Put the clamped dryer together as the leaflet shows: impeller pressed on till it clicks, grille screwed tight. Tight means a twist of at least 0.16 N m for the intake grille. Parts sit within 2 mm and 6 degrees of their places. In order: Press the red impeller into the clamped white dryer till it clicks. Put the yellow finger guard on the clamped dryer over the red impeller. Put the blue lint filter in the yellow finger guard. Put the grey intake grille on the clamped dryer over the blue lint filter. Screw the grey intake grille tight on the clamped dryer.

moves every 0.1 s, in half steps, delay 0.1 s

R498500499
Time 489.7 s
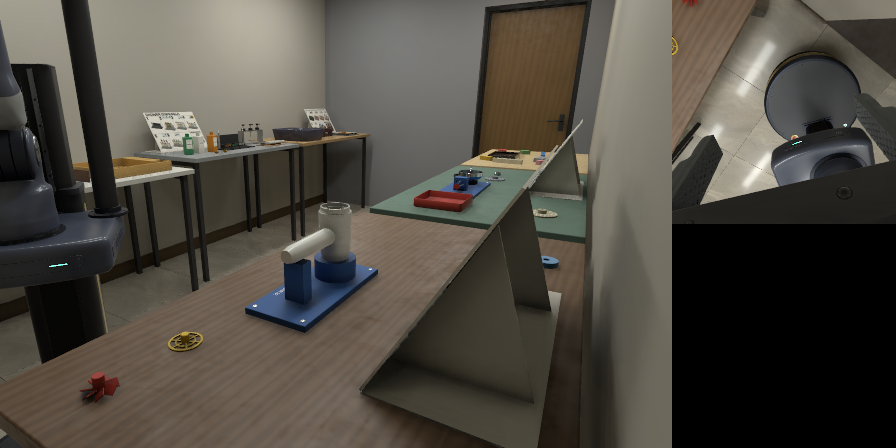C515 R375490381499600500407499463110e333430454

B501502502
B502509508
B505517515
B507526523
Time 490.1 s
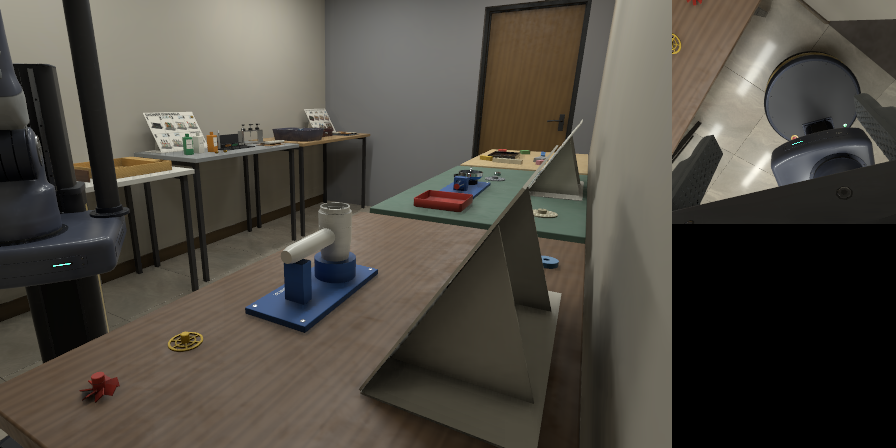C515 R379490382499600500408500461110e335430454

B509535530
B511542536
B513549543
B514554548
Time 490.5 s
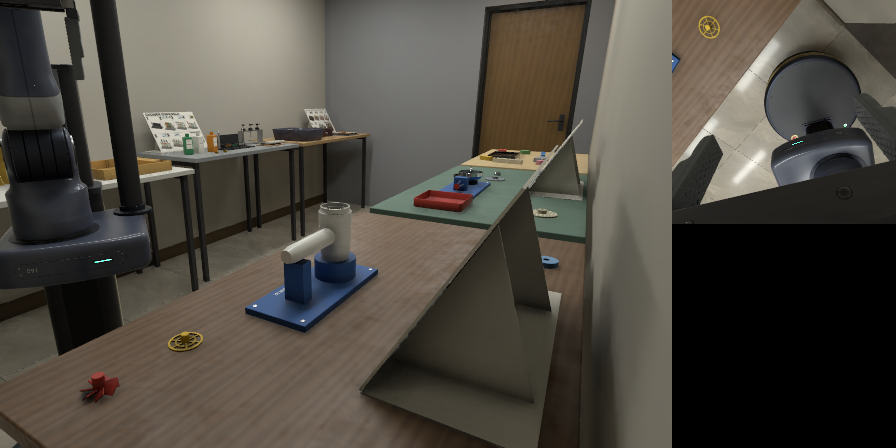C515 R404490390499600500412499452110e351430457

B514559552
B514562554
B515565557
R499498502 B516567559
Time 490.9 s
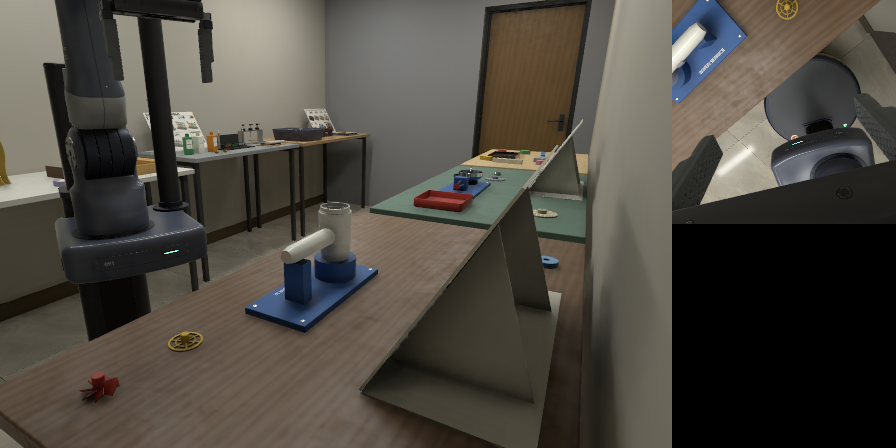C515 R443490409499600500421499439110e379430466

B516568560
B516567559
B515563556
B515562555
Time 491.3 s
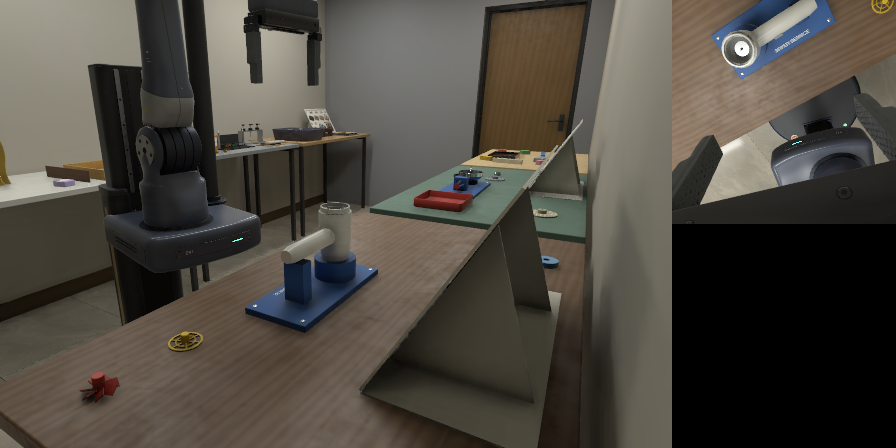C515 R482490436499600500433499426110e408430481

B514558551
B513552546
B512545540
B511539534
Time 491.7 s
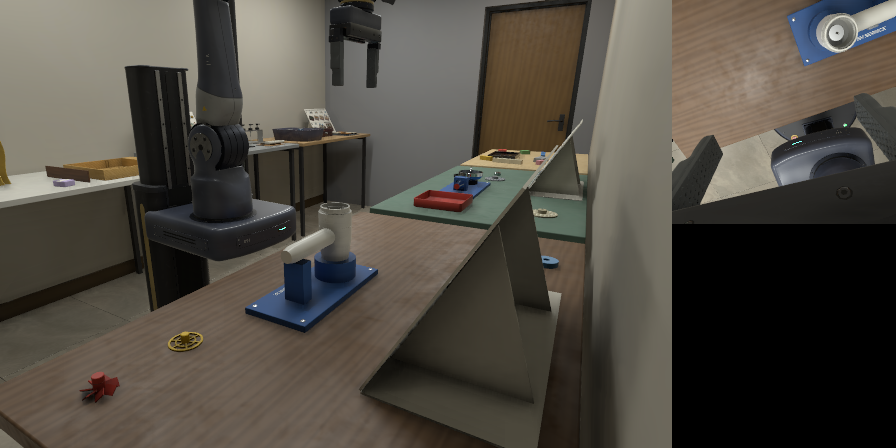C515 R510490465499600500445499416110e432430498

B508531527
B506523520
B504514512
B502505505
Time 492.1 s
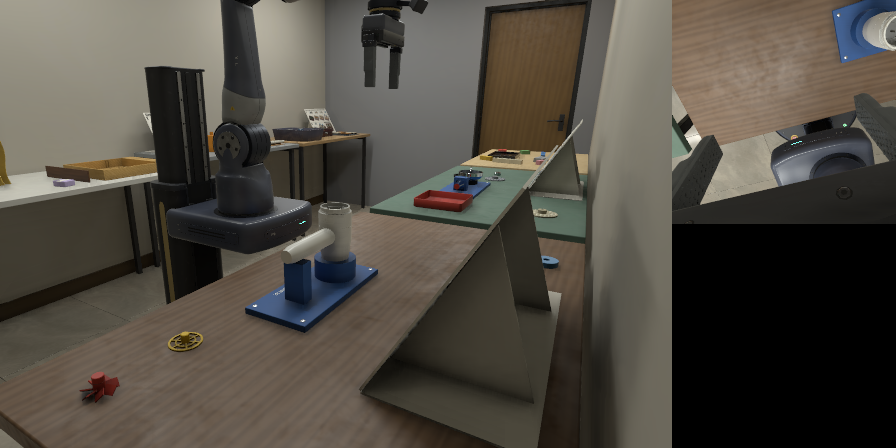C515 R523490481499600499451499413110e444430509

hold
hold
hold
hold
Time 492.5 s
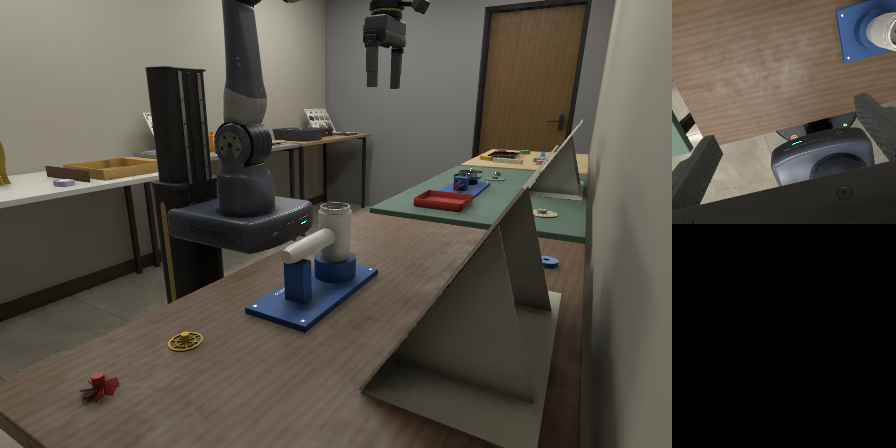C515 R524490481499600500452499412110e445430510

hold
R486500482500502500460
R472502463500502500460
R453504439500504500460
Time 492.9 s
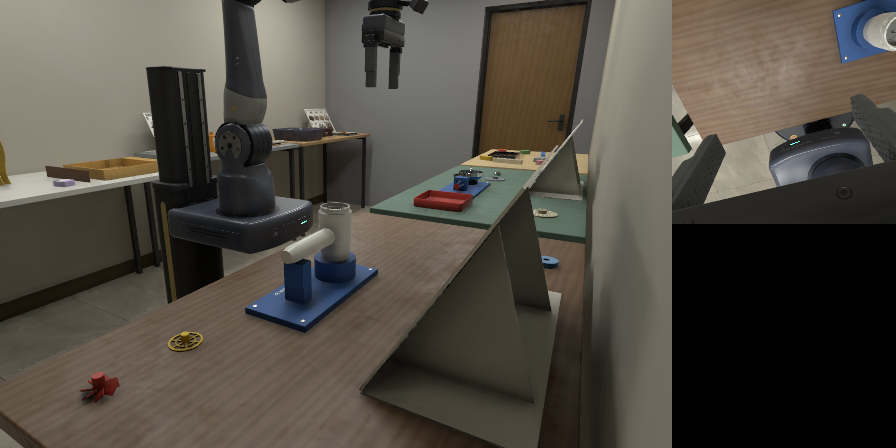C515 R522490479499600500451499413100e444430510

R439508420500506500460
R431512408500506500460
R425518400498506499460
R422522397498508499461
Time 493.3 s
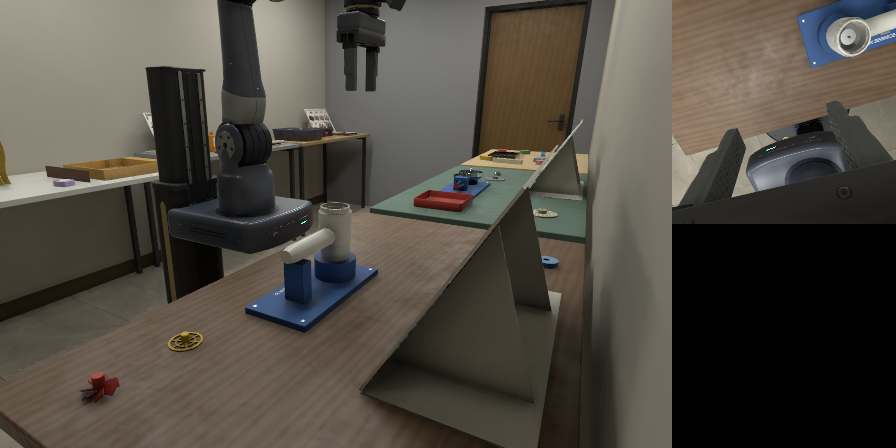C515 R509492461500600501448500415064e441430511

R421526396497508501500
R424528397499508502500
R425530400499508502500
R425534400497510501500
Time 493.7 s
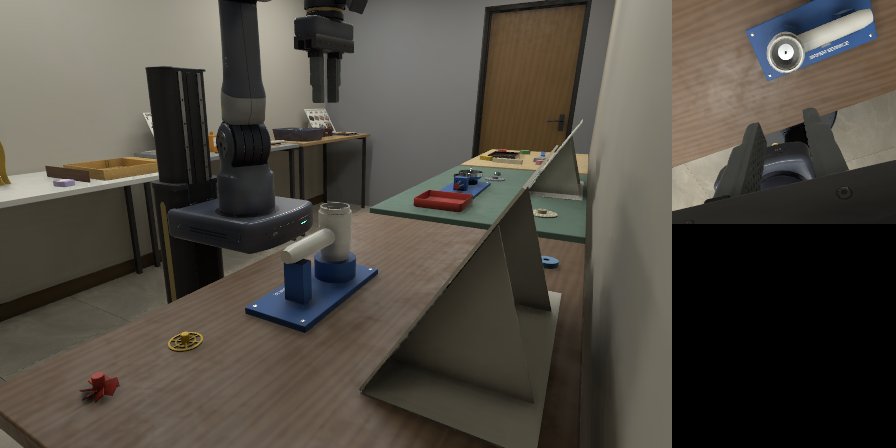C515 R492498439500600501443501418030e443430508

R425536400497510501500
R427538402497510501500
R427542402497510501500
R427546402497510501500
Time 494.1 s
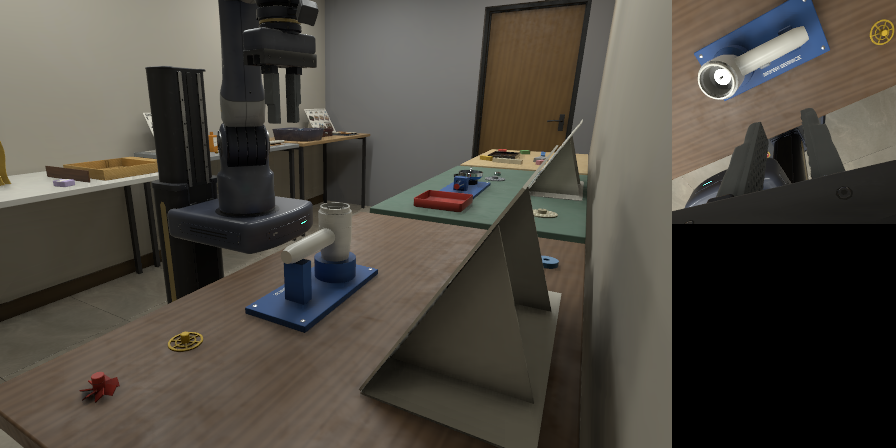C515 R476506417500600500437500423030e446432497

R430548404499512502500
R430552406499512502500
R430556406498510499500
R430560406498510499500
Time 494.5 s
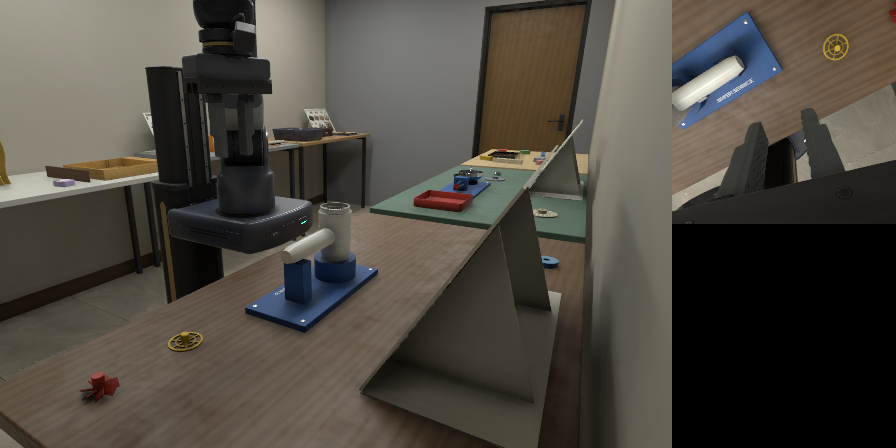C515 R460517397500600501430500428030e447436480

R433562409499510502500
R436568412497510501500
R437574415497510501500
R439578420497510501500
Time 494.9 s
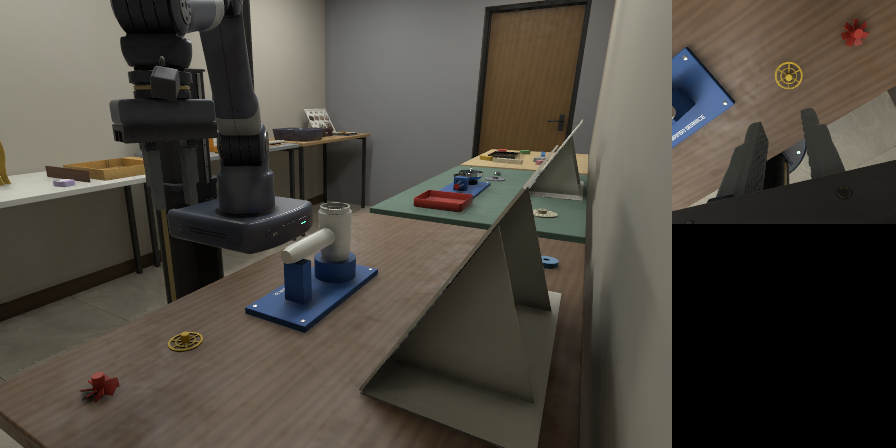C515 R446532377500600501425500434030e443446460

R444584424498508499500
R450592431500506500500
R454598437499506502500
R464594449497506501500
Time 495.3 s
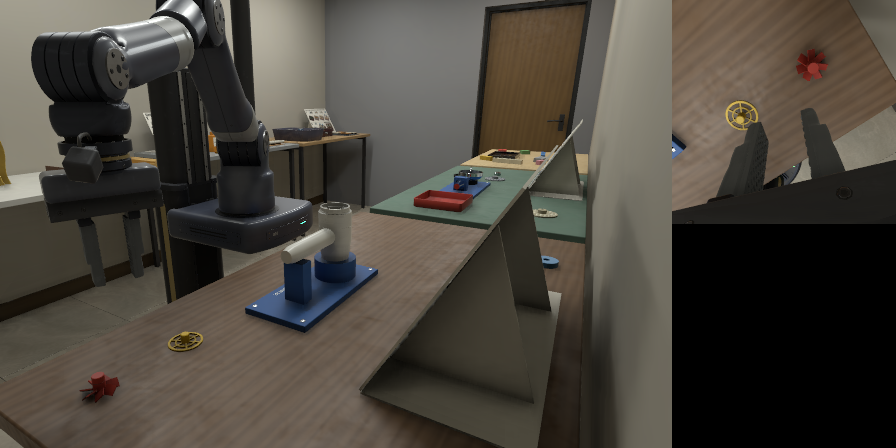C515 R434551361500600501422501438030e438462443

R475582465498506499500
R483564476498506499500
R492544486
R498520495
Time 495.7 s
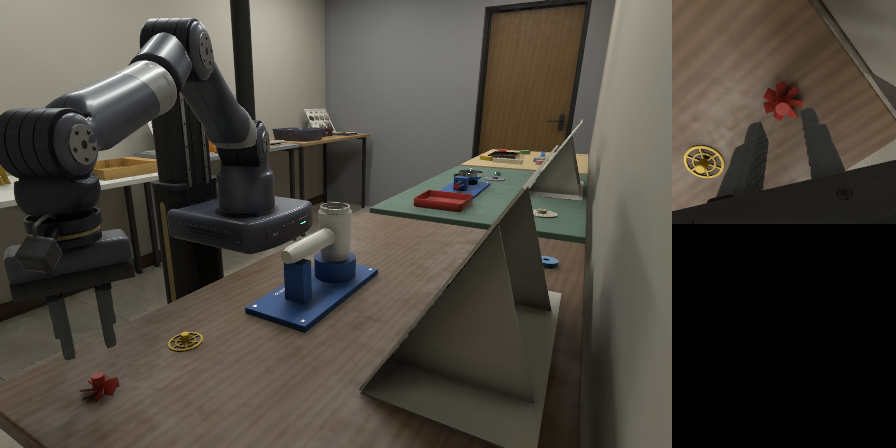C515 R428567354501600501419501441030e434477433

hold
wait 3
R501498503
hold
R501496503
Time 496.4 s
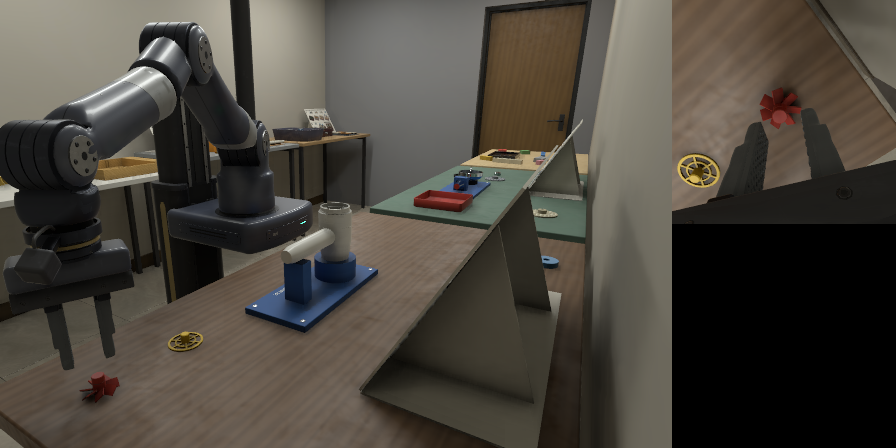C515 R428569354500600500419500441030e434478432

hold
R501498503
hold
R501500503
R502510505
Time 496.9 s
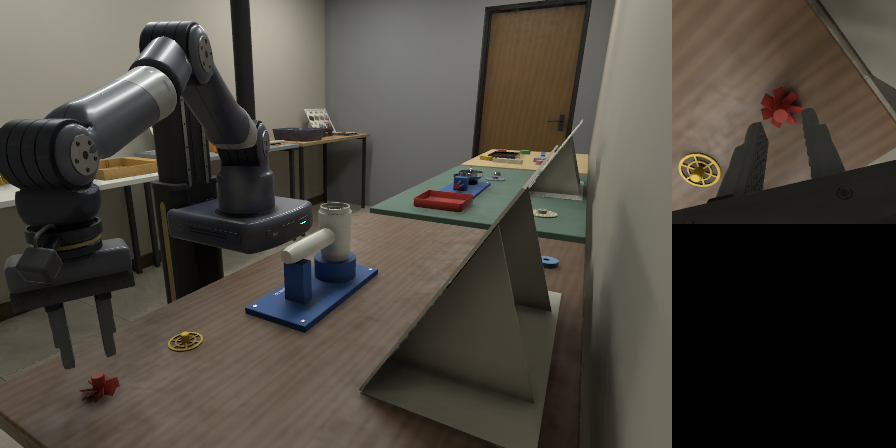C515 R428569354500600500419500441030e434478432

R503522508
R504530506
R502532505
R501526503
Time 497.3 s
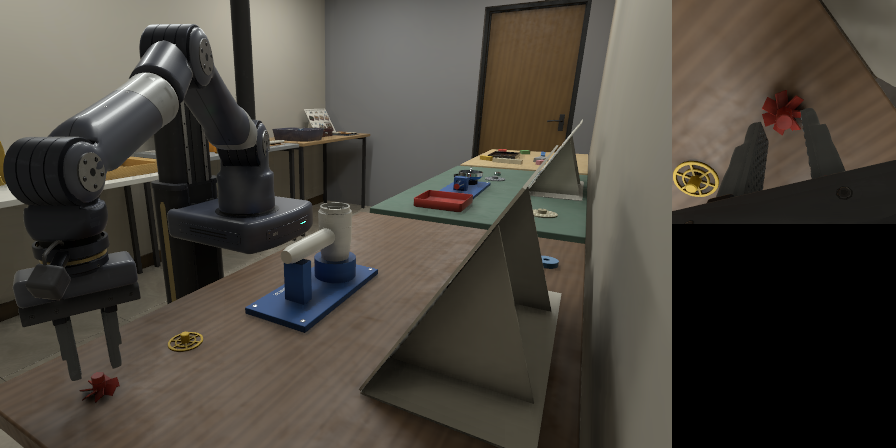C515 R429574355500600500419500441030e434479431

R499518502
hold
hold
R501498503500500500470
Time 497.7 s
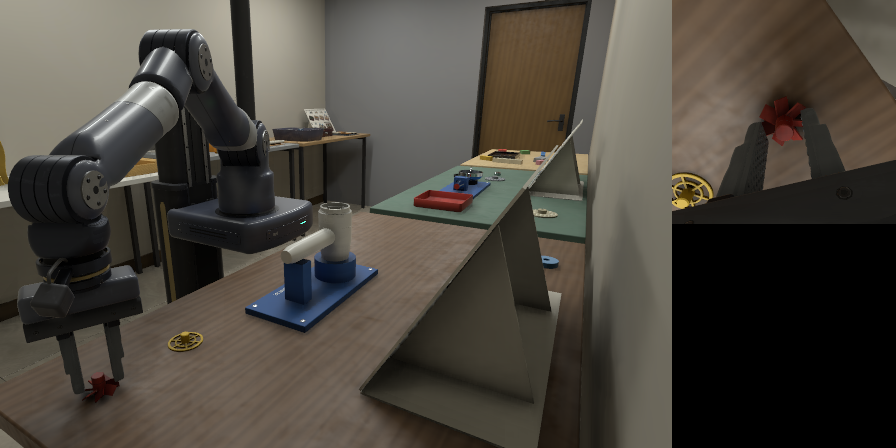C515 R429578355500600500419500441030e434481430

hold
hold
hold
hold
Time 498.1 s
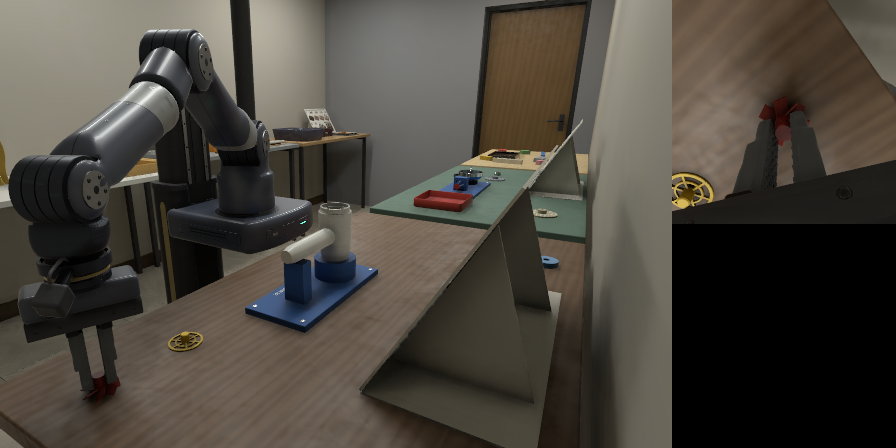C515 R429578355500600500419501441013e434481430

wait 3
R506482507
R513462516500502500500
R524442531
R536430546500502500500
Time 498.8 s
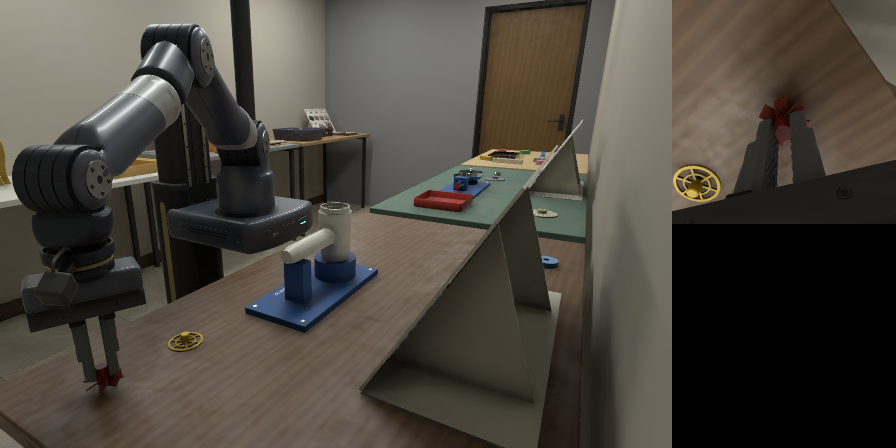C515 R430574356500600500419500442013e435478432

R549424562
R558426572502502501500
R564434579502504501500
R567438582
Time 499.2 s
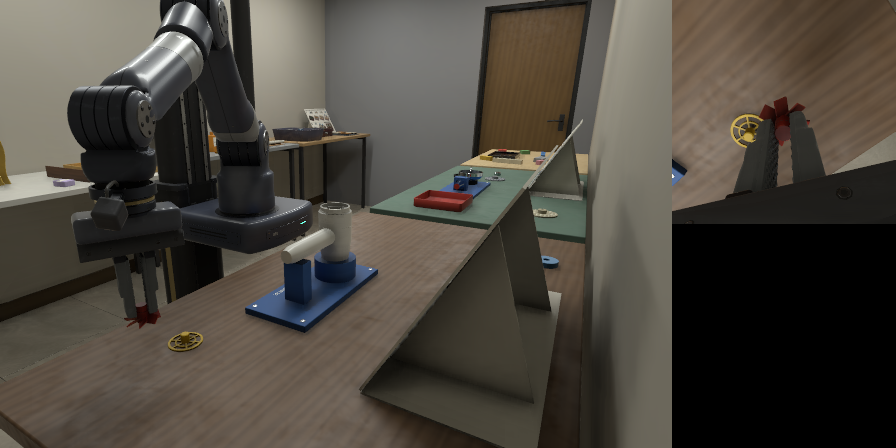C515 R440559368500600500418500443013e440461444

R568444585501502498500
R570452585503504499500
R573454589503504499500
R574458591503504499500
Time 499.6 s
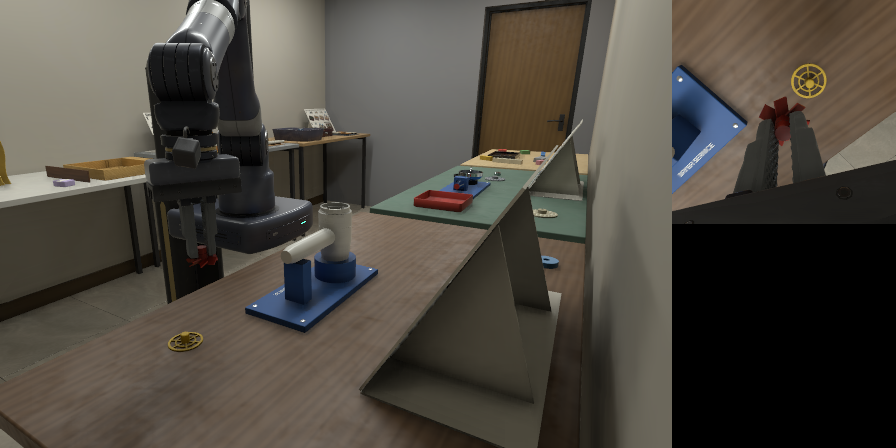C515 R455547386500600500416500445013e446447460

R574464591
R576468592501504498500
R576474590
R576478592503502499500
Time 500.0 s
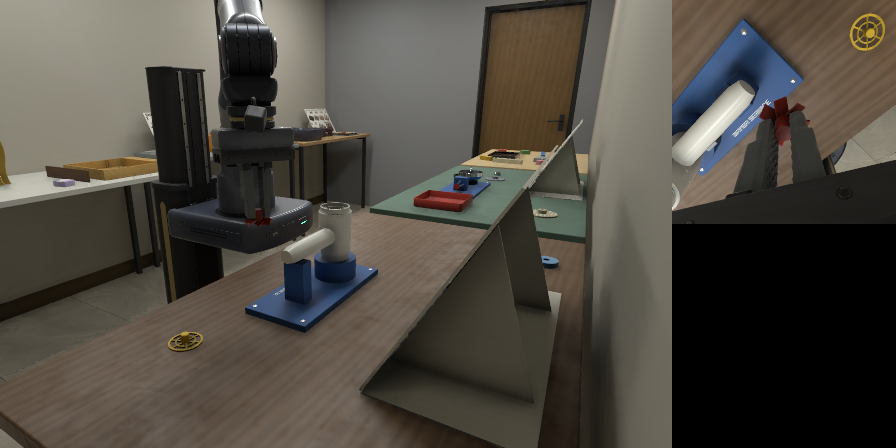C515 R471538406500600500415500447013e450438477

R576484592502502501500
R573492589500504500500
R566498579
R555504567503502499500
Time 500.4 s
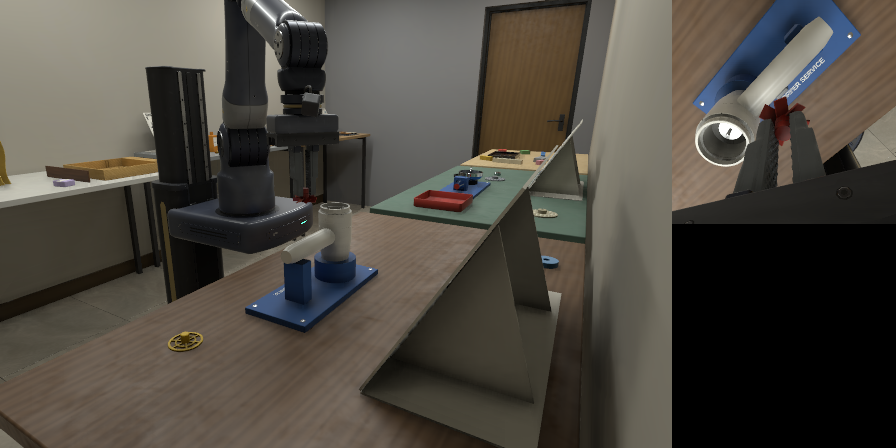C515 R487535426500600499414499449013e452434490

R542506551
R526506532
R513504516
hold
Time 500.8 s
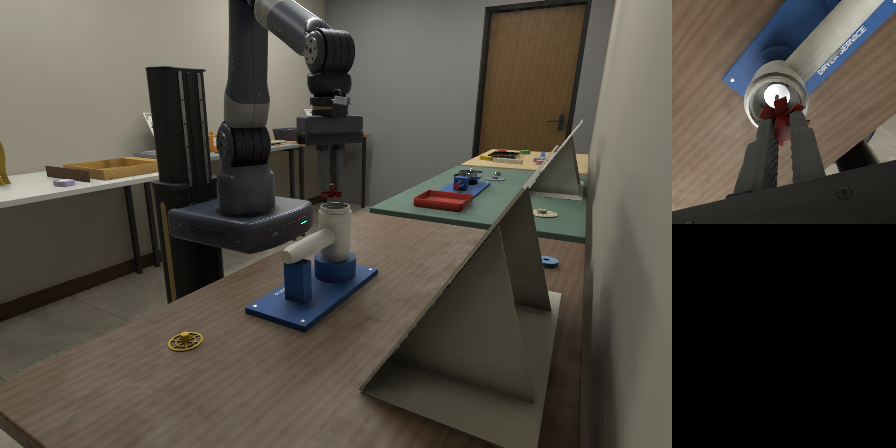C515 R496536437500600500413500450013e453433494

R500500500501500498500
hold
hold
hold
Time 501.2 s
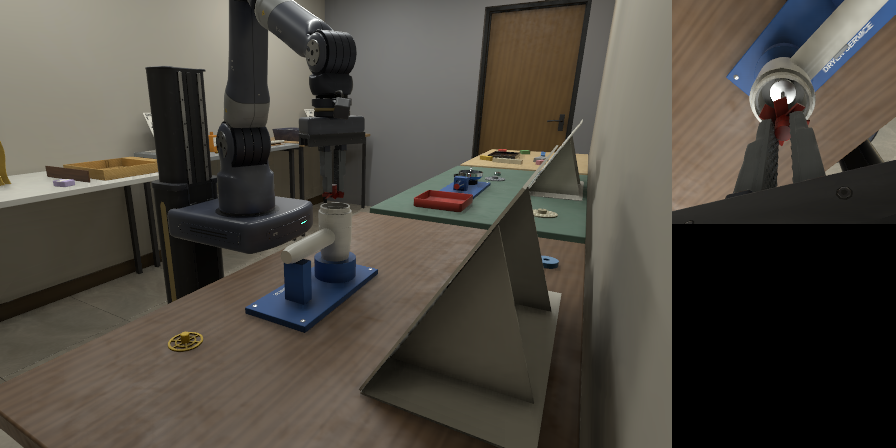C515 R497536438501600501413501450013e453433495

hold
R498500499
R499500497
hold
R498500499
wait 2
R502508494
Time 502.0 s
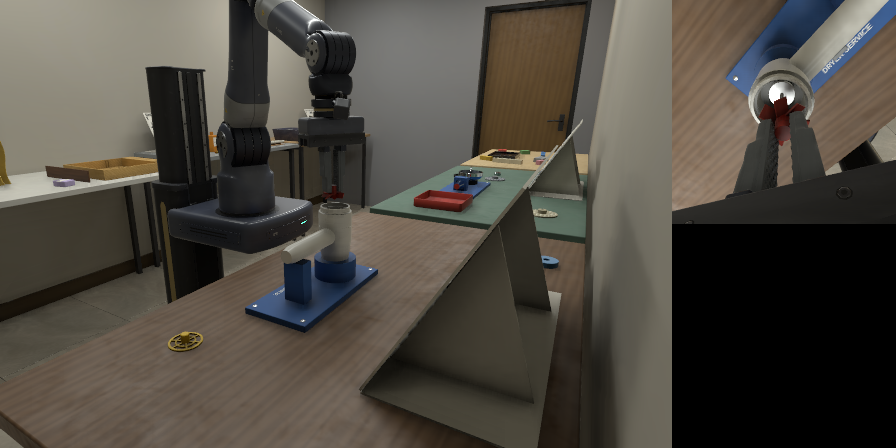C515 R497537437501600501413501450013e453433494

R506518491
R505526493
R501528498
R498528499
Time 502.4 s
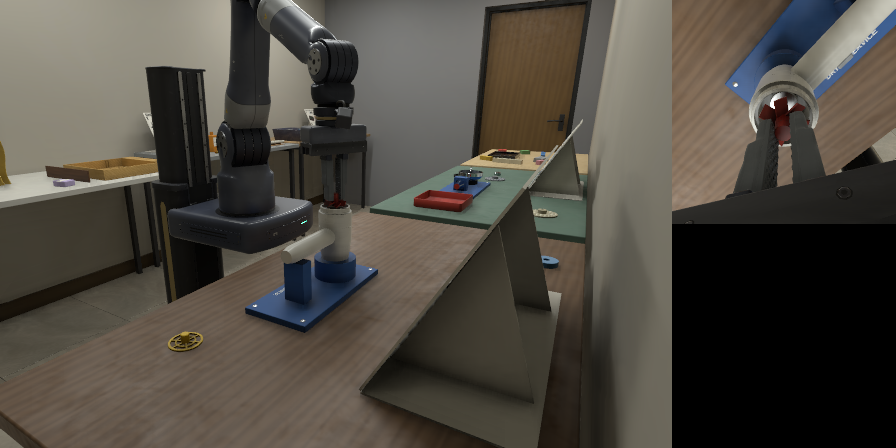C515 R498541436501600501413501450013e455434492

R500524500
R500520500
R500518500
R497516501
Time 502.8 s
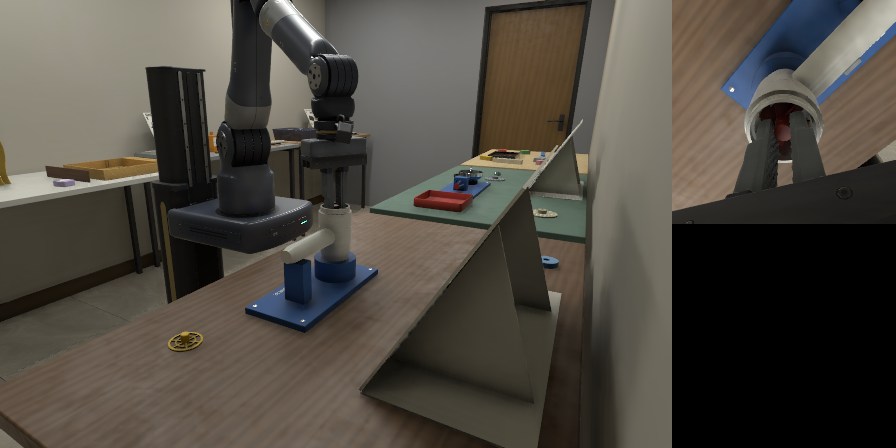C515 R498546436501600501413501450013e457435489

R497512501
R498510499
R498508499
R498508499
hold
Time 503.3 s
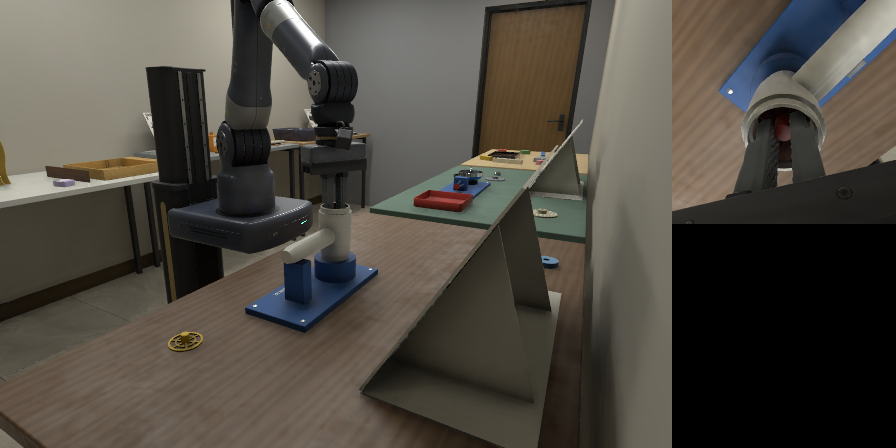C515 R498548436501600501413501450013e458435488

hold
R498502499
R498498499
R498496499
hold
hold
R498500499
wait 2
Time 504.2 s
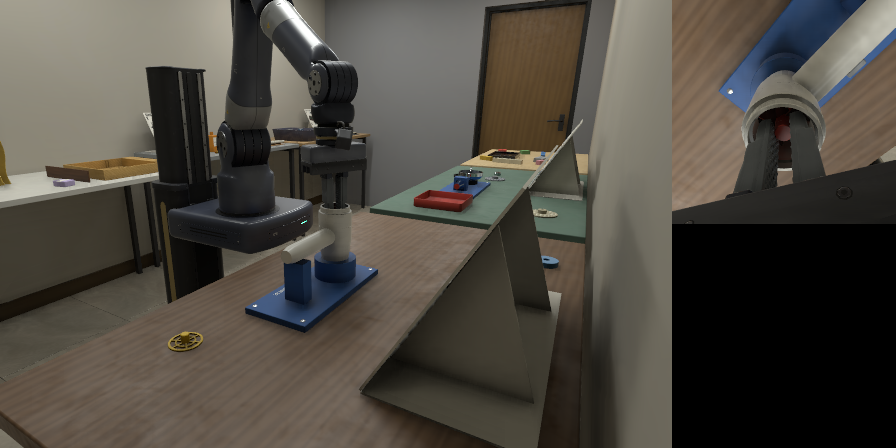C515 R498548436501600501413501450013e458435488

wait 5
R498500499500500500514
R498500499500500500504
hold
hold
hold
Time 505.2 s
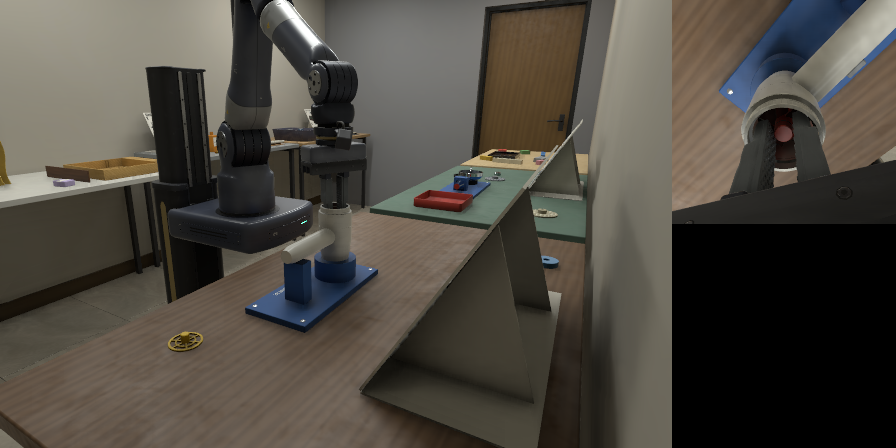C515 R498548436501600501413501450017e458435488

hold
R499486502
R499474502
R500464500
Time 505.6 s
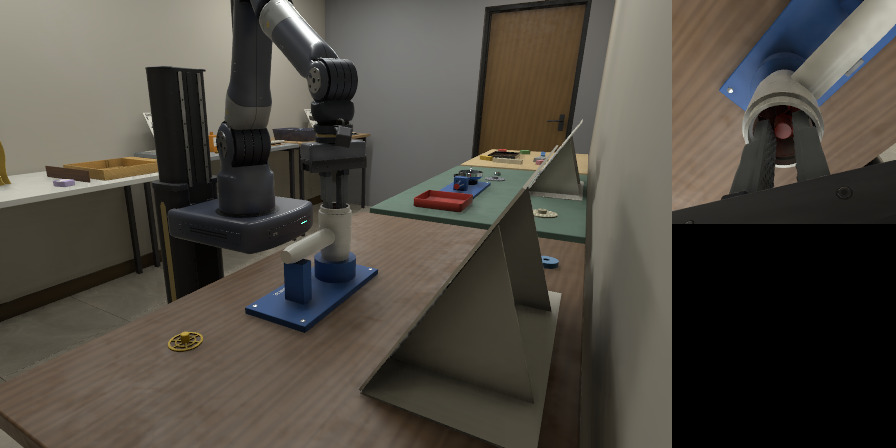C515 R498546436501600501413501450017e458435488

R495460496
R473468475500502500500
R450480448500502500513
R431496430499502502500
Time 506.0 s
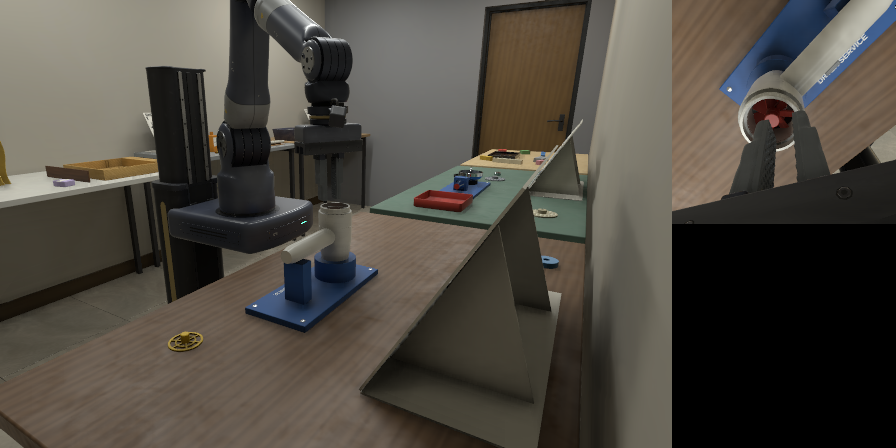C515 R494539432501600500413501451018e455434491

R421506417
R414516413500504500500
R416524413500504500500
R416532413499504502500
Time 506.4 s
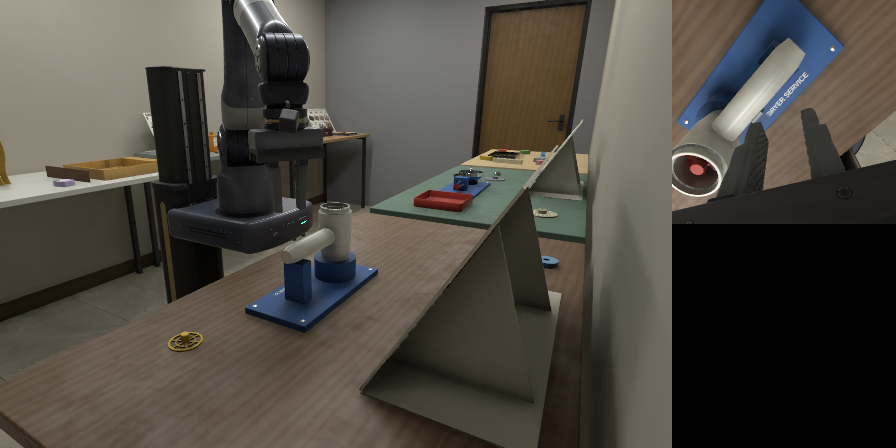C515 R477541414501600501412501453030e452436483

R419540417497504501500
R422548420497504501500
R425556423499504502500
R432566428499504502500
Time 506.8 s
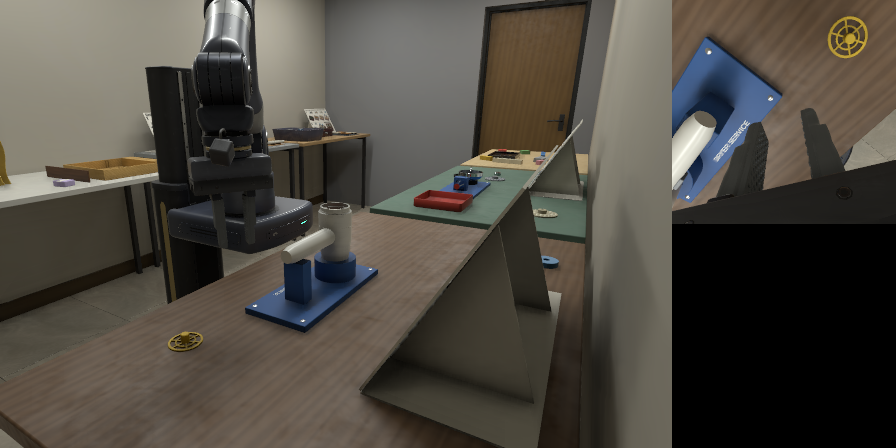C515 R459550396501600501411501455030e448443467

R438574435497504501500
R450578448497504501500
R463572462499504502500
R477558476
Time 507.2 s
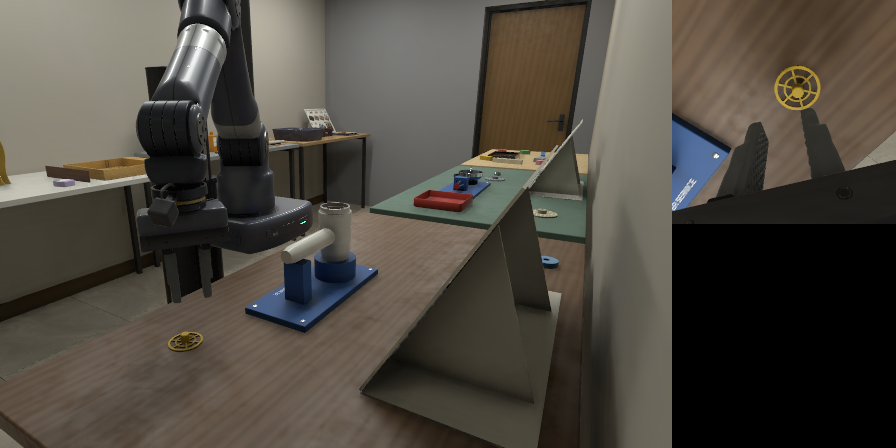C515 R447567383500600501409501458030e444454451

R489538489498502499500
R497520497
hold
hold
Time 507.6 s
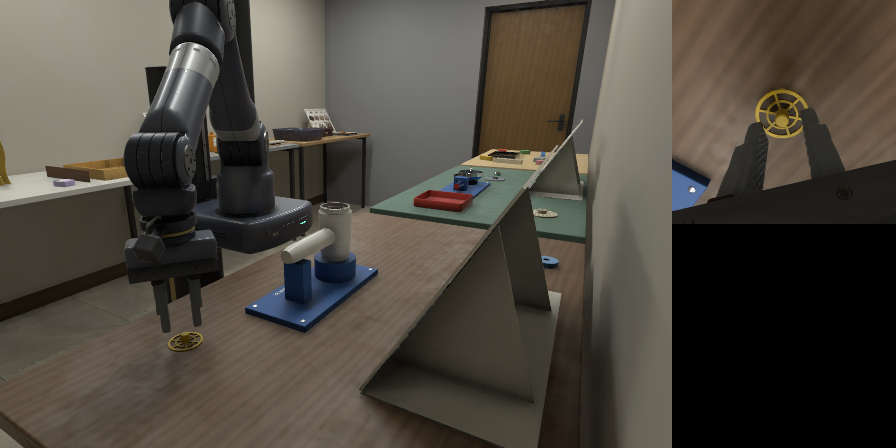C515 R445574381501600501409501459030e442460445

R499498502
hold
hold
R501506503
R501514503
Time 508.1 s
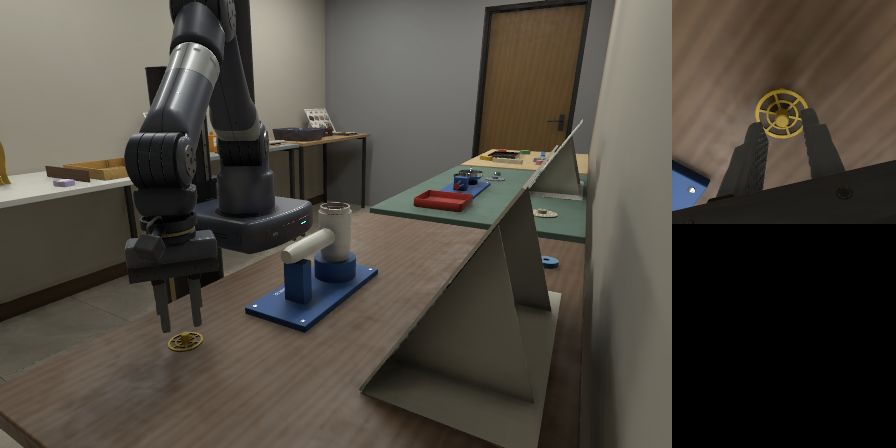C515 R445574381500600500409500459030e442460445

R501520503
R501522503
R501518503
R500512500
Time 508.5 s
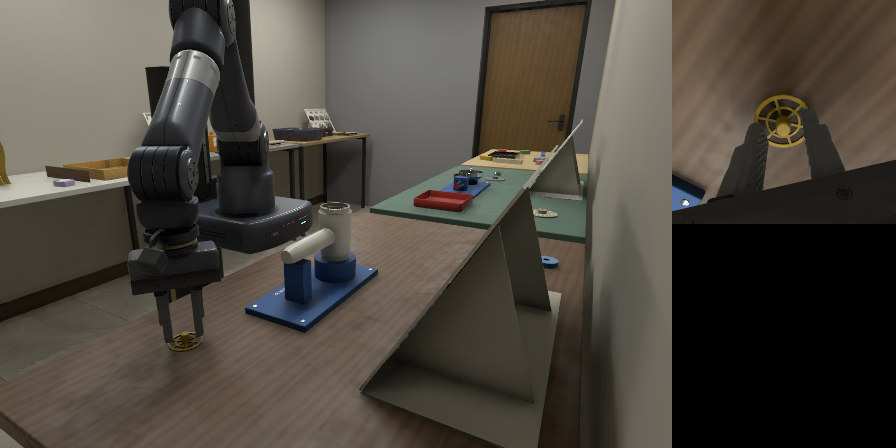C515 R445579381500600500409501459030e443462443

hold
R499500502
R501498503499500502470
hold
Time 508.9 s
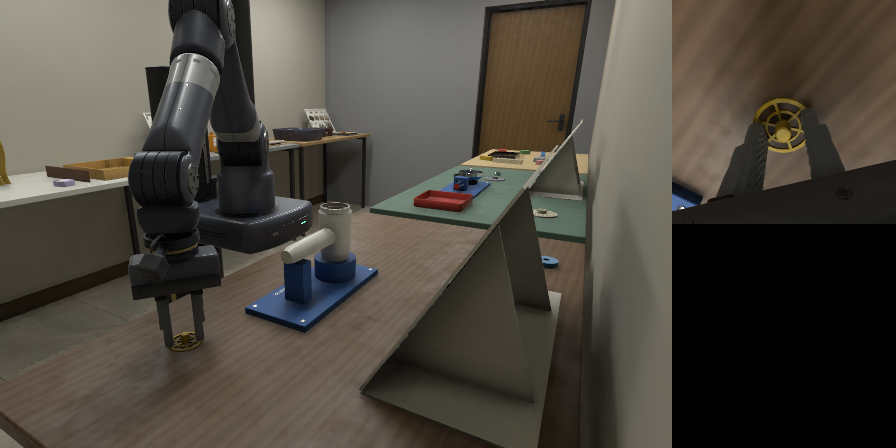C515 R445580381500600500409500459030e443463442

R499498502500500500500
hold
hold
R502500501
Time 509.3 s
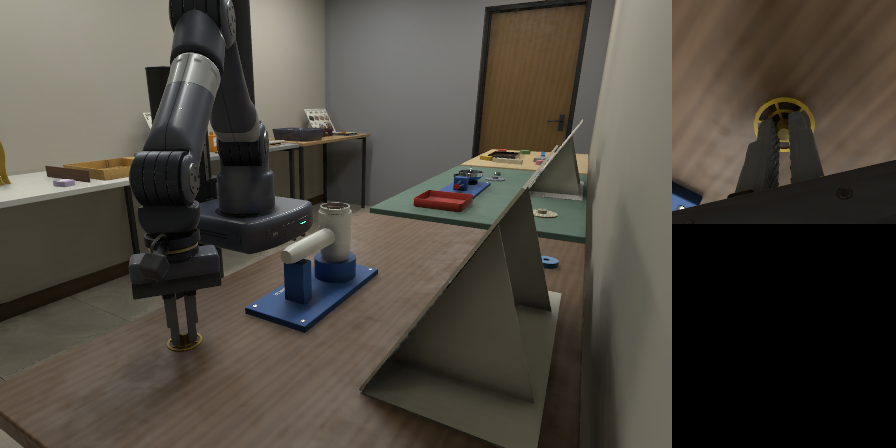C515 R445580381500600500409500459011e443462442

hold
hold
hold
R504482506
R509462514502498501500
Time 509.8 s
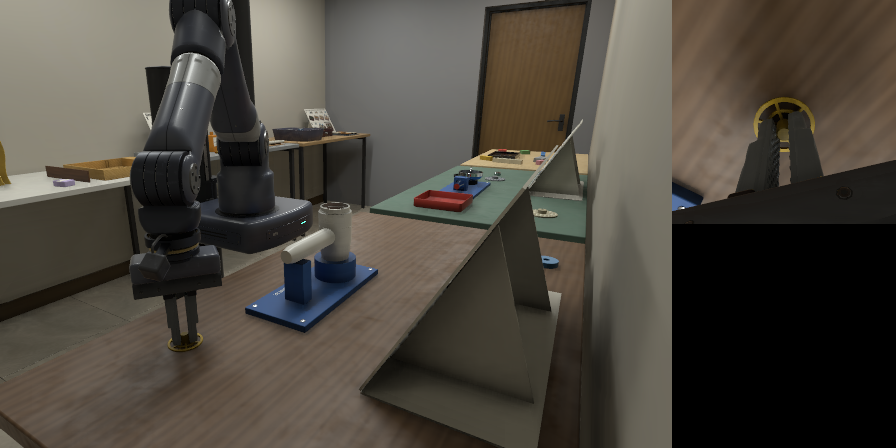C515 R445580381500600500409500459011e443463442

R518438526
R527424541504498501500
R538418556504498501500
R547416566506496502500
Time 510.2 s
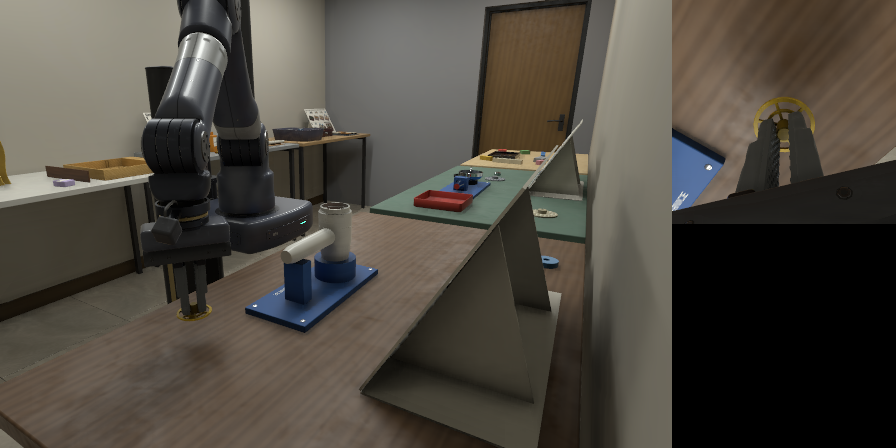C515 R449568386499600501409500458011e445454450

R554422575506496502500
R559430579506496502500
R563438581506496502500
R567444582508496501500
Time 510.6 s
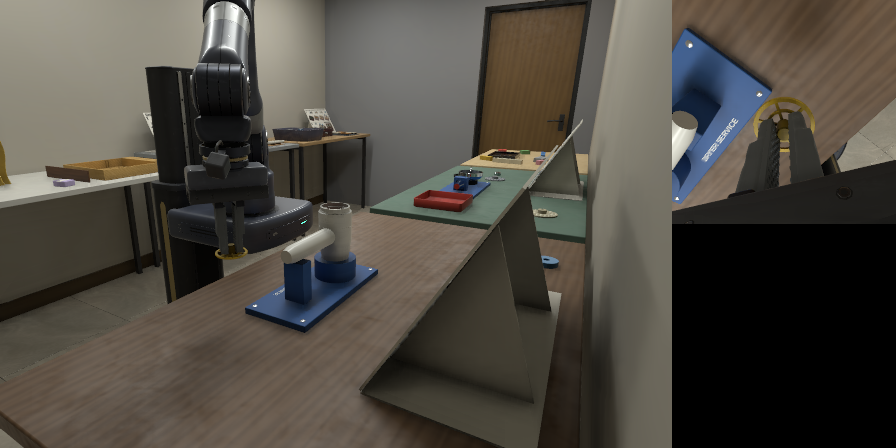C515 R460551402497600504410499456011e449443467

R572450584508496501500
R576460581506496502500
R583470580506496502500
R587478575
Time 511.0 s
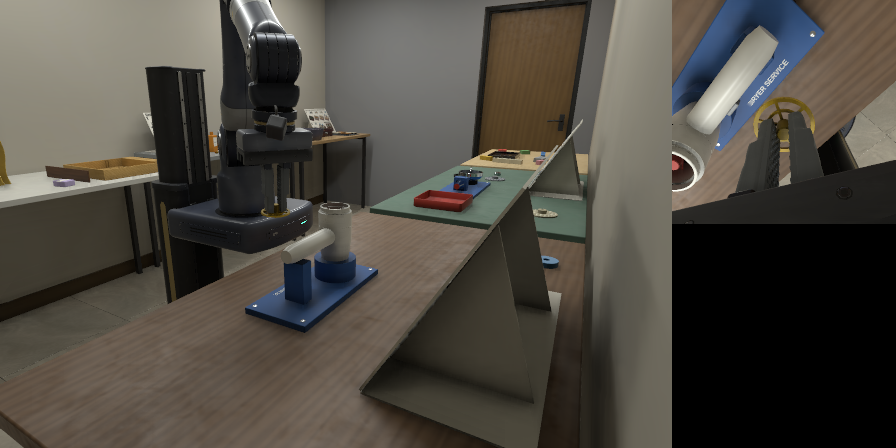C515 R476540420495600508412499453011e452436482

R584490561506498500500
R572500547506498500500
R555506530504498501500
R537508516502498501500
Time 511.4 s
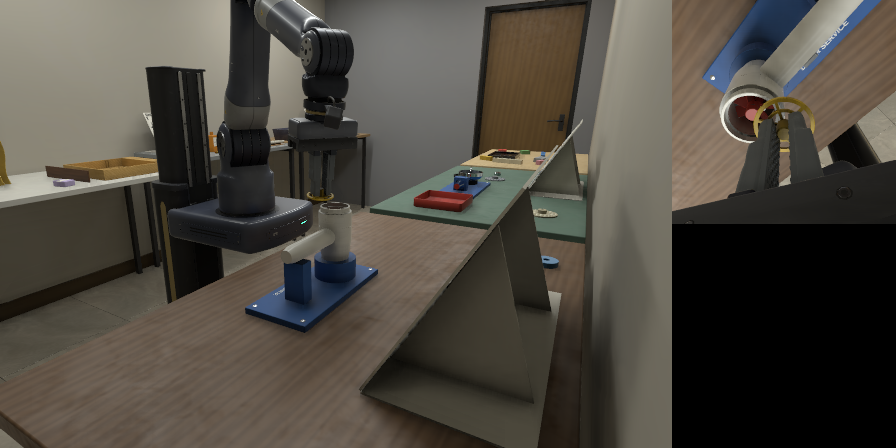C515 R493537433493599511413500451011e457435487

R519506507
hold
R500498500
hold
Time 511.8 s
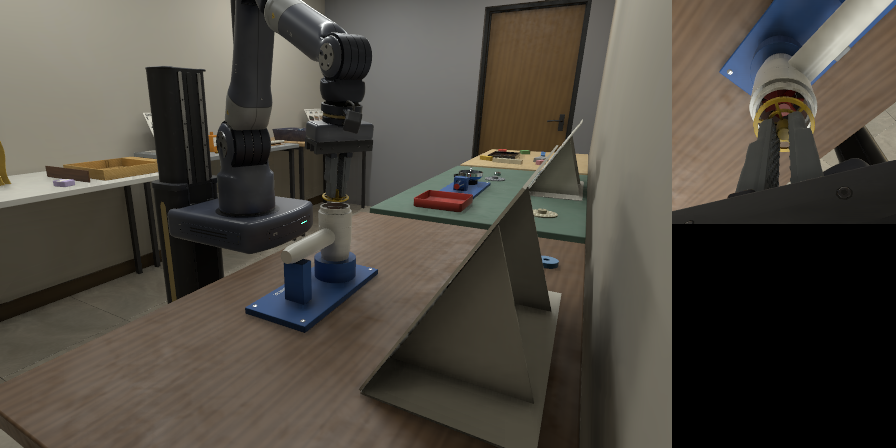C515 R498538436493599512413500451011e459436486

R499500502
R497510503
R496518505
R497518503
R498512499
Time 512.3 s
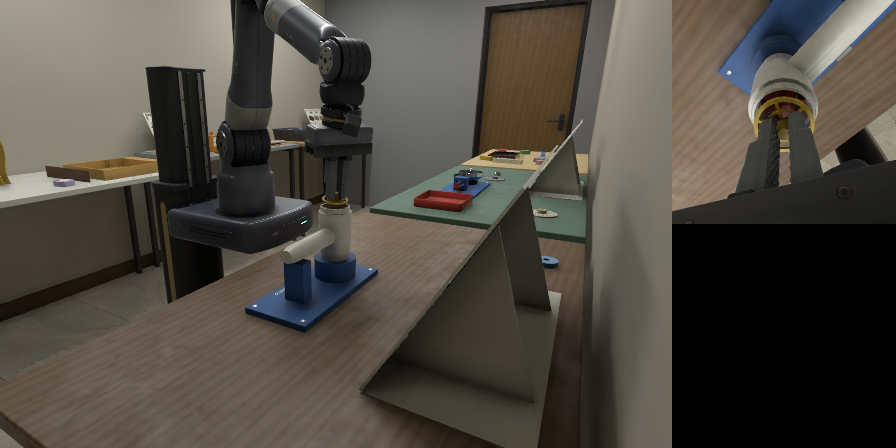C515 R498540436493599512413500451011e460436486

R501506496
R502502494
R501502496493500495500
R501502498486500492500
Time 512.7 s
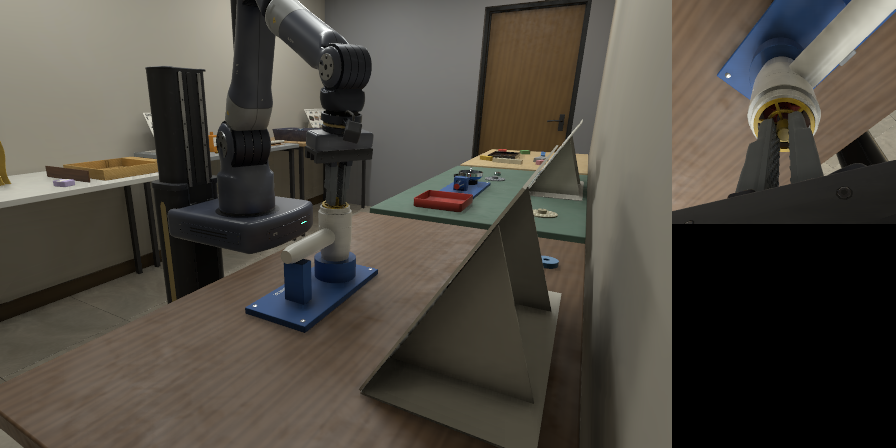C515 R498542436493599512413500451011e460437485

R500504500484500492500
R498504499488500493500
R497504501491500494500
R499504502495500496500
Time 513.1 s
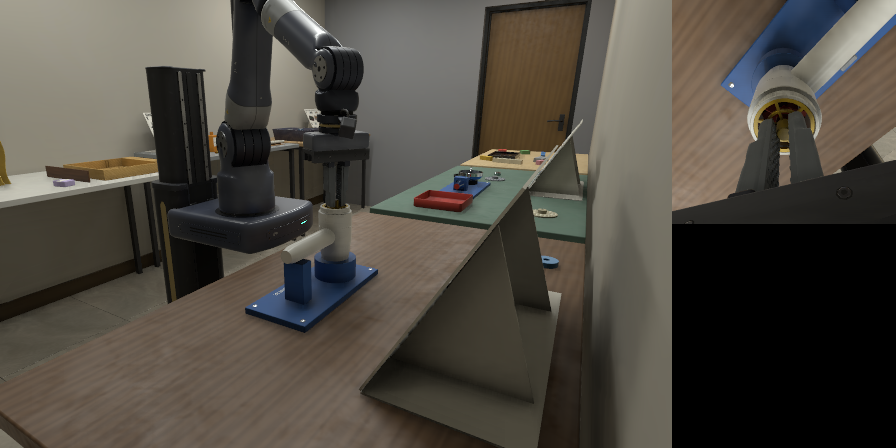C515 R498543436498600503413500451011e458435489

R499504502
hold
hold
hold
R500500500500500500515
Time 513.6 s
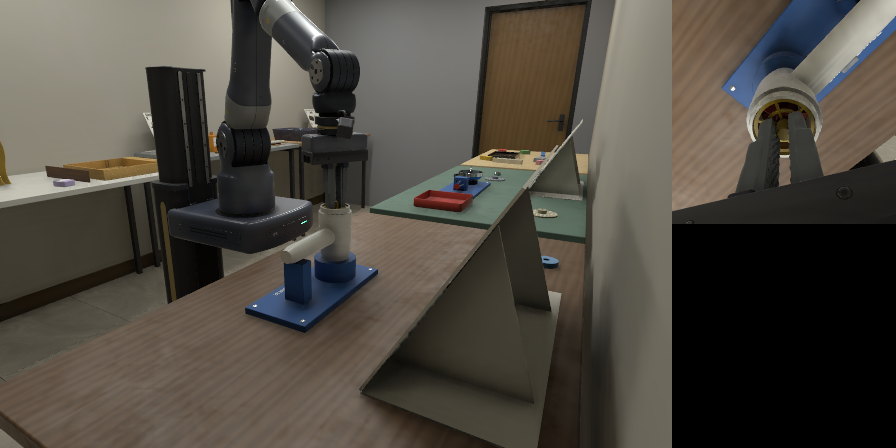C515 R498544436500600500413500450011e457435490

R500500500500500500507
hold
hold
hold
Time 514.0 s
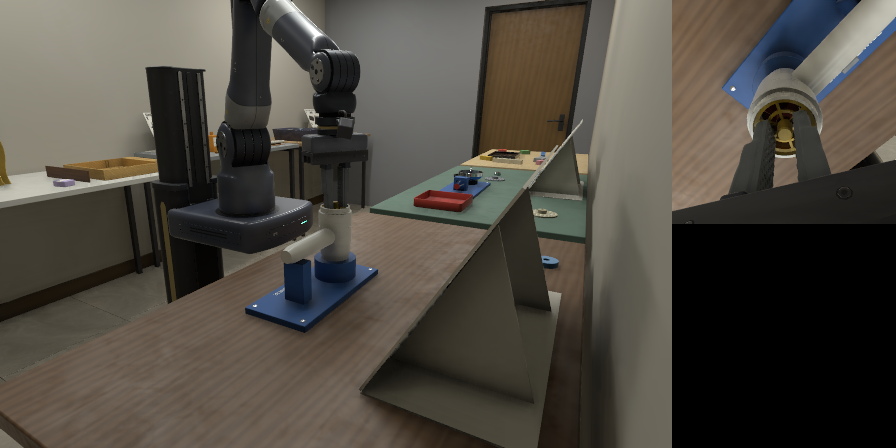C515 R498544436500600500413500450018e457435490

hold
R498492499
R497484501
R497476501
R503470503
